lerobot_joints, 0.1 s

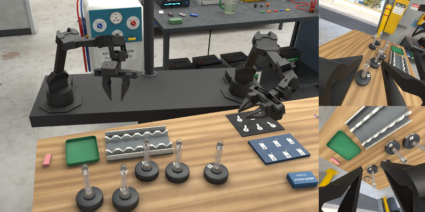R joints 41 26 46 -15 96 51, 482 -178 1102, 31 -7 -95, 24 97 1, 37. L joints 5 32 59 66 68 99, 629 251 1106, 30 -88 -37, -94 -33 1, 37. Camera 1476 -138 1713, -83 10 -55, 11 99 1
{"right_j1.pos": 40.6, "right_j2.pos": 26.2, "right_j3.pos": 45.9, "right_j4.pos": -15.1, "right_j5.pos": 96.2, "right_j6.pos": 51.3, "right_grip.pos": 56, "left_j1.pos": 4.6, "left_j2.pos": 31.8, "left_j3.pos": 58.6, "left_j4.pos": 66.4, "left_j5.pos": 68.1, "left_j6.pos": 99.3, "left_grip.pos": 56}

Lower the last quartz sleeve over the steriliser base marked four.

{"done": true}
